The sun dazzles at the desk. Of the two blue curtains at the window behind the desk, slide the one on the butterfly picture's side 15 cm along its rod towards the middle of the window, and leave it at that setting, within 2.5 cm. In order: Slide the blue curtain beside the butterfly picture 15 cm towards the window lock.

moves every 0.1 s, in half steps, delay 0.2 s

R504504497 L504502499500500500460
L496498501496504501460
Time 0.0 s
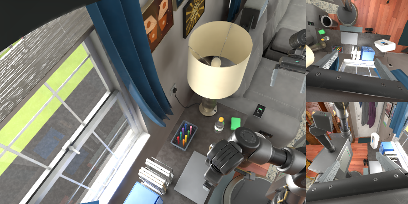C559 R615723385468547418406494533110e679744453 L529715296500600500437500422110e598692293

L482494503490512502460
L465490507484518503460
R504502497 L451488512480524504460e429520534
L442488515476528505460e421524534
L438486516474530505460e417528536
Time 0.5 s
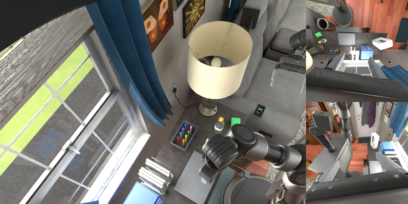C559 R615723385468547418406494533110e679744453 L523713298498600491429492430057e593694297

L436488517473530507460e414534539
L434488519473530509472e412538538
L435492521471528510500e413542535
L435494523471528510500
L436498525474530511500
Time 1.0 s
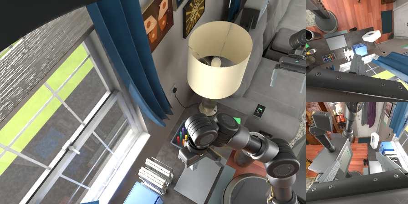C559 R615723385468547418406494533110e679744453 L506709303488595470415475453000e579700304

L436500529476532511500
L439502530476532513500
L441506530476532513500
L441508534478534514500
L444510535480534514500
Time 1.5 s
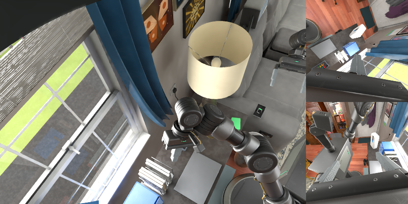C559 R615723385468547418406494533110e679744453 L489709311470585456410460483000e568707310

L445512541480536514500
L447514543482536514500
L448516549484536513500
L451516550487536515500
L452516556489538514500
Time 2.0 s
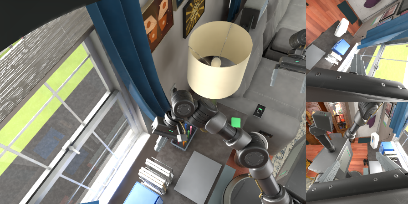C559 R615723385468547418406494533110e679744453 L474711322448573455415450517000e565712315

L455516560491540514500
L459516563492540514500
L464516566494540513500
L469516569496540511500
L473518572498542511500
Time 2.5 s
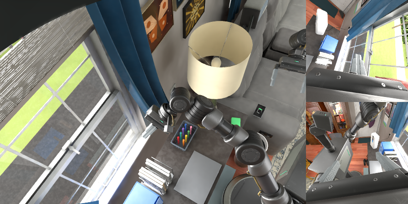C559 R615723385468547418406494533110e679744453 L462714338428563470431444546000e565714318

L480520575500542508500
L489520580502542508500
L496520584503542507500e456528503
L504522585503542506500e454530503
L512526583505542503500e452534503
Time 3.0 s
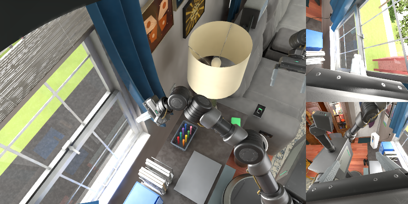C559 R615723385468547418406494533110e679744453 L456717358418557496456440567000e565714318

L519528588505542503500e452534503
L525526587506542501500e450536504
L533528587506542501500e450536506
L540532588508542498500e448540506
L547532587508542498500e451542508
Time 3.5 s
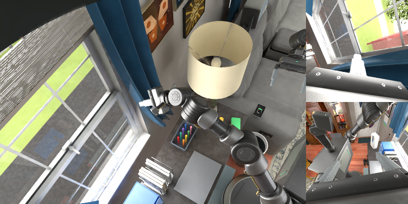C559 R615723385468547418406494533110e679744453 L459723381421555527482437575000e561717320

L552536590510542498500e457542510
L556536589512542500500e462540514
L560538590512542500500e460546516
L562542590512542500500e454552517
L562544590515540501500e459556520
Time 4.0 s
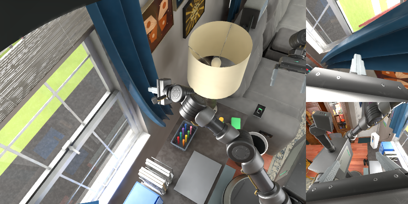C559 R615723385468547418406494533110e679744453 L469729404436552557507431572000e558722323

L558546591517538503500
L554548591520536506500
L546546589522530510500
L536548583525526512500
L527546574525520513500
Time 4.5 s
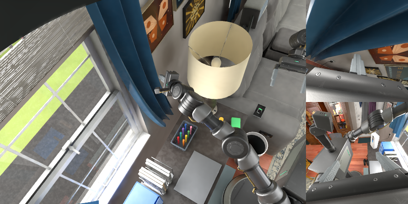C559 R615723385468547418406494533110e679744453 L480738428455540580529422555000e557731330

L513540557523514516500
L501532538521506516500
L493522518517502515500
L493514503512500512500
L495508493508500509500
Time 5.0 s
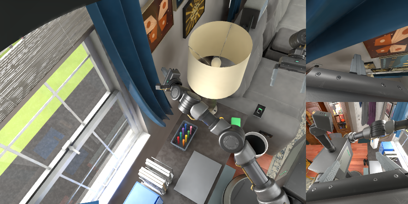C559 R615723385468547418406494533110e679744453 L480746443461520590544418537000e557741337

hold
hold
hold
hold
hold
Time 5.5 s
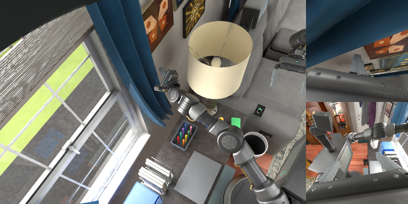C559 R615723385468547418406494533110e679744453 L478747444460515590547419535000e556743338

L508504490
L498502488503496504500
L484502483506492509500
L475504478505488513500
L470504473501486514500
L466502460496486511500
L460504451493490505500
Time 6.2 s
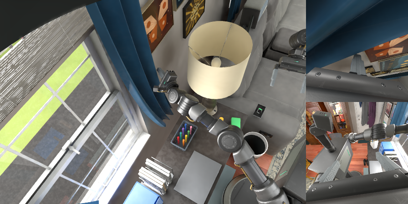C559 R615723385468547418406494533110e679744453 L475746442455511588550421535000e558744339

L458508443491494504500
L458508439490494502500
L459508439491496504500e456516482
L462508442491496504500
L463508448491498504500
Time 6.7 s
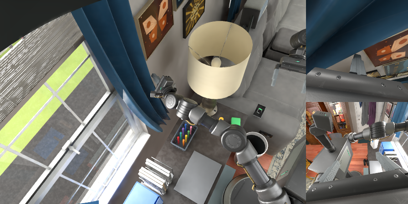C559 R615723385468547418406494533110e679744453 L466746430448514584551426543000e558740337

L467508454492498502500
L471506457492498502500
L475506464492500502500
L481506473494502501500
L486508480496504501500
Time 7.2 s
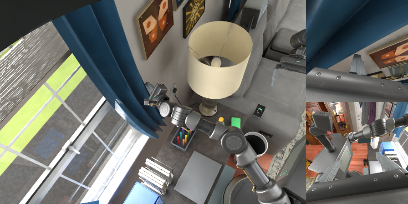C559 R615723385468547418406494533110e679744453 L459746419447519583552430549000e555738334

hold
L497508496498502502500
hold
hold
hold
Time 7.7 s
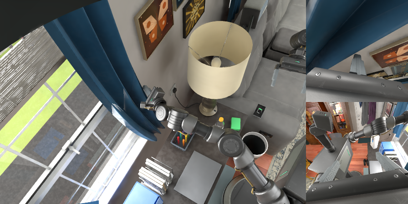C559 R615723385468547418406494533110e679744453 L457746415449520583554432550000e553738332

L514506499495506495500
L532506496490512492500
L555502487488516490500
L577494479488518490540
L594486471488520488540
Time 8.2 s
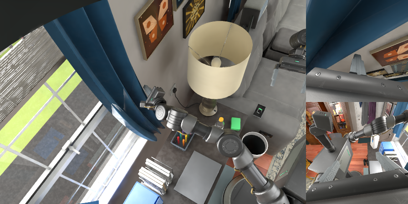C559 R614724385468547418406494533110e679744453 L459746416453525585554432550000e553735330

L597484467487522486540
L593486466487522486540
L585490467489520488540
L576494471491518487540e491478475
L568494474492518489540
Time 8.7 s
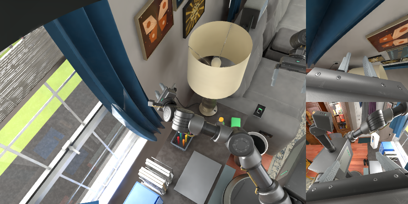C559 R615723385468547418406494533110e679744453 L480743409470537588555431547051e561726328

L559494476494518491538
L551496480495514493500
L532500488497510494500
hold
hold
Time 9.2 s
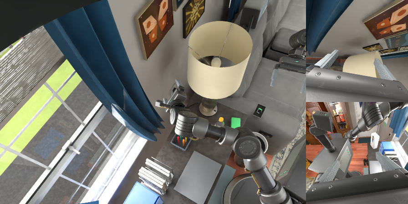C559 R615723385468547418406494533110e679744453 L493740404485543589556430544110e563720324

L504504497500500500500
hold
hold
hold
hold
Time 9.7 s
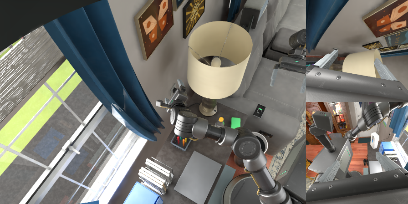C559 R614723385468547418406494533110e679744453 L493741404486543589556429543110e563720324

hold
hold
hold
hold
hold
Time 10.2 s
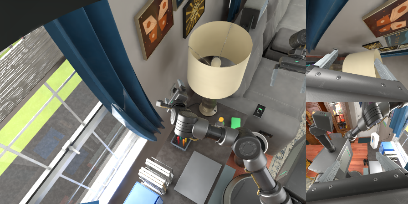C559 R615723385468547418406494533110e679744453 L494741404486543589556429543110e563720324

hold
hold
hold
hold
hold
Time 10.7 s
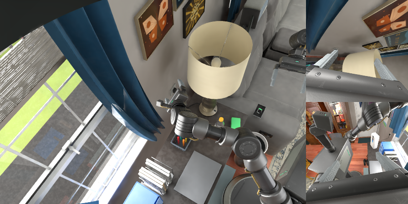C559 R615723385468547418406494533110e679744453 L494740404486543589556429543110e563720324

hold
hold
hold
hold
hold
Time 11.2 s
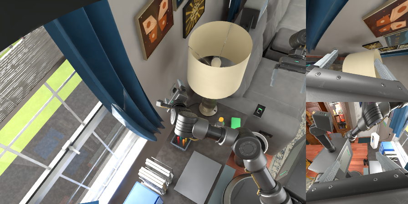C559 R615723385468547418406494533110e679744453 L494741404486543589556429543110e563720324

done
